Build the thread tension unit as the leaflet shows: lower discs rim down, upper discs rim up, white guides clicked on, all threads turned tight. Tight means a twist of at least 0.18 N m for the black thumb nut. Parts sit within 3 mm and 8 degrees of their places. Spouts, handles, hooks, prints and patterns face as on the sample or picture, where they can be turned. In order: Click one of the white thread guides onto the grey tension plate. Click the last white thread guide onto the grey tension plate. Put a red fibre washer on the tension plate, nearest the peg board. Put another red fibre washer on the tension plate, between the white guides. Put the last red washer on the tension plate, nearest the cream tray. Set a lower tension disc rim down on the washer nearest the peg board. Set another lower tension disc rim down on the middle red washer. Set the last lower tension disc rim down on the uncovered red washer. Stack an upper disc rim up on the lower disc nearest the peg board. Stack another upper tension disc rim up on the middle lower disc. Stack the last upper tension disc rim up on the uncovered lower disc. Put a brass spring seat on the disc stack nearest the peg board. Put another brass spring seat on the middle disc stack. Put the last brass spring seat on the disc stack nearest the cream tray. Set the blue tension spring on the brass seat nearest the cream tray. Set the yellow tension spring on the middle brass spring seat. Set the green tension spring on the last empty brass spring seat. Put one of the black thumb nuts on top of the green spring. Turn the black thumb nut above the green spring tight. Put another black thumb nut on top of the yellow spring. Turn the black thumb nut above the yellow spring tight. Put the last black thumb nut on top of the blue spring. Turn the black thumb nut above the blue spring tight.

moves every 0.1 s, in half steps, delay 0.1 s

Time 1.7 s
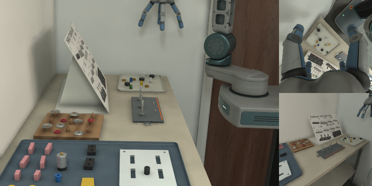C518 R527555675500600500502500400160t500407658i593500658m500593658r407500658e589503639

hold
B503500505
B510500518
B519501536
R494502496 B527501551
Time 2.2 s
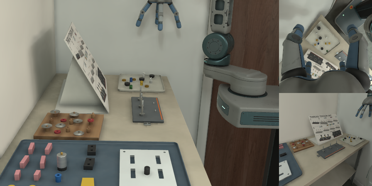C518 R522555671500600500505500400160t500407658i593500658m500593658r407500658e586503639

B533502560
B536502564
B536502563
B532502556
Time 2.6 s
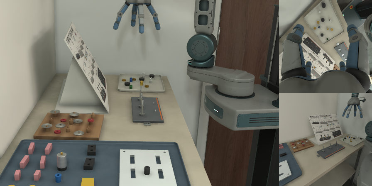C518 R497555647500600500524500403160t500407658i593500658m500593658r407500658e568503628

B526501546
B517501530
R503498503 B508500513
hold
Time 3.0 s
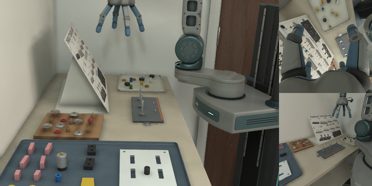C518 R483555629500600500536500407160t500407658i593500658m500593658r407500658e554503618

R503498503
hold
hold
hold
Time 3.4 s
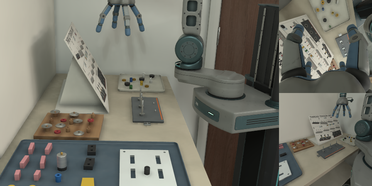C518 R484555630500600500535500406160t500407658i593500658m500593658r407500658e554503618

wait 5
R508510507500504500500t500502500i498500500m500498500r502500500
R517522517500512500500t500512500i488500500m500488500r512500500
R527532526500534500500
R532538530500556500500t500511500i489500500m500489500r511500500
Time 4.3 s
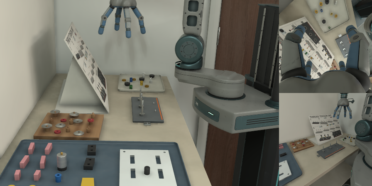C518 R486558632500600500529500404154t500414658i587500658m500587658r413500658e555503618

R532540530500568500500t500511499i490500499m500490499r510500499
R530538530500572500500t500511500i489500500m500489500r511500500
R529536527500574500500t500511500i489500500m500489500r511500500
R527534526500574500500t500512500i489500500m500489500r511500500
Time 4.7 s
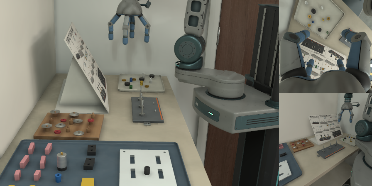C518 R492566638500600500486500401131t500426657i576500658m500576658r424500658e561503616

R527534526500574500500t500512500i489500500m500489500r511500500
R529536527501574498500t500511500i489500500m500489500r511500500
R529536527501574498500t500512500i489500500m500489500r511500500
R529534527500574500500t500512500i489500500m500489500r511500500
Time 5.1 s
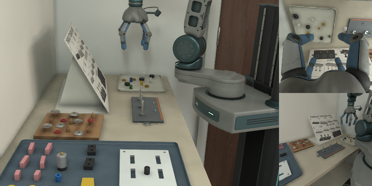C518 R499574644500600500430500428101t500441658i562500658m500562658r438500658e563504614

R529534527502574501500t500512500i488500500m500488500r512500500
R529536527502574501500t500512500i488500500m500488500r512500500
R527536526500574500500t500512500i488500500m500488500r512500500
R527534526500574500500t500513500i487500500m500487500r513500500
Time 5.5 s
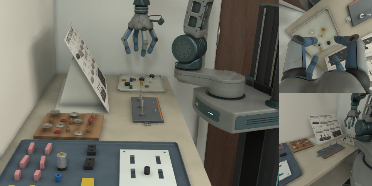C518 R505582650500600500403500476073t500456658i548500658m500548658r451500658e564504611

R529534527501574498500t500513500i487500500m500487500r513500500
R529536527501574498500t500511500i487500500m500487500r513500500
R529536527500574500500t500506500i487500500m500487500r513500500
R528536529500574500500t500504498i494500498m500494498r506500498
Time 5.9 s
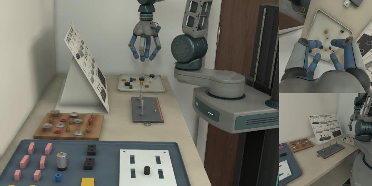C518 R511590656500600500405500531043t500471658i534500658m500534658r466500658e562504610

R530538530502568501500t500513495i482500493m500482493r518500493
R532540530502560501500t500504499i494500498m500493498r506500498
R527532525500538500500t500508497i486500495m500486495r514500495
R519522519500516500500t500494503i506500503m500506503r494500503
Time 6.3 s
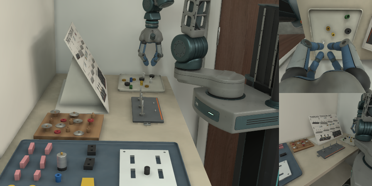C518 R517598662500600500429500571022t500480655i521500654m500521654r479500654e559504611

R509512510501504498500t500494502i506500503r494500503
Rm500508504
Rt500497501m500504502
hold
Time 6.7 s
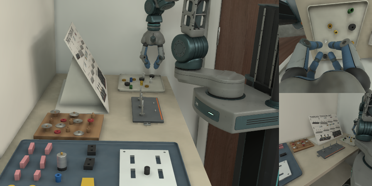C518 R519600664500600500432500573032t500474657i525500657m500525657r475500657e558503613

R500500500
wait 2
R500516500500484500500
R500534500500470500500
R500550500499466502500
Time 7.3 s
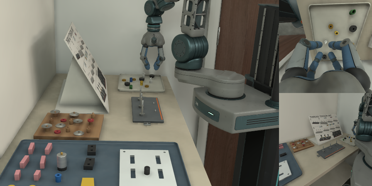C518 R519603664500600500427500568034t500473657i526500657m500526657r474500657e558503613

R501558498499470502500
R501550498500482500500
R498534499
R500520500
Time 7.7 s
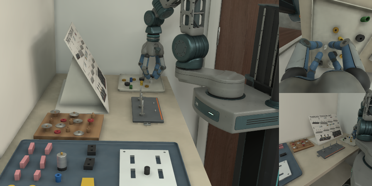C518 R519613664500600499416501554034t500473657i526500657m500526657r474500657e554503620

R500514500
hold
R500502500
hold
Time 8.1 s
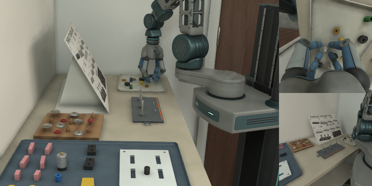C518 R519616664500600500416500554034t500473657i526500657m500526657r474500657e553503622

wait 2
Rt500507501m500495500
hold
Rt500507501
Rt500509499m500495500
Rt500510498m500495500
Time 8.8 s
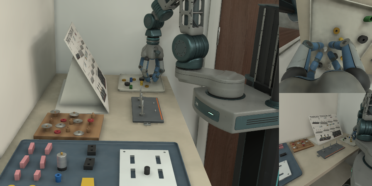C518 R519616664500600500416500554023t500480659i526500657m500522657r474500657e553503622

Rt500511497m500495500
Rt500508498m500495500
Rm500495500
Rm500494499
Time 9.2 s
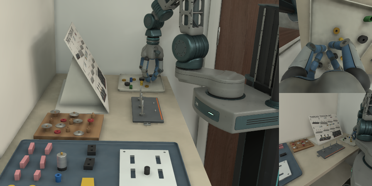C518 R519616664500600500416500554006t500492656i526500657m500517658r474500657e553503622

Rm500493498
Rm500492497
Rm500492497
Rt500502499m500492497
